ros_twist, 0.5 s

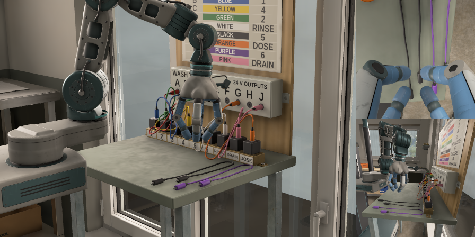R 415 -236 115, -12 -1 -99, -73 -68 10, 27, tips 0 -23 158, 23 0 158, 0 23 158, -24 0 158. Base. Camera -643 -1367 523, 64 73 -23, 75 -66 -2

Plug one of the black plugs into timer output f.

twist: {linear: {x: -0.123, y: -0.019, z: -0.103}, angular: {x: 0.06, y: 0.96, z: 0.03}}
gripper: {position: 0.028}
thumb: {thumb_x: 0.000, thumb_y: 0.000, thumb_z: 0.000}
index: {index_x: 0.000, index_y: 0.000, index_z: 0.000}
middle: {middle_x: 0.000, middle_y: 0.000, middle_z: 0.000}
ring: {ring_x: 0.000, ring_y: 0.000, ring_z: 0.000}
cmd_vel: {linear: {x: 0.000, y: 0.000}, angular: {z: 0.000}}
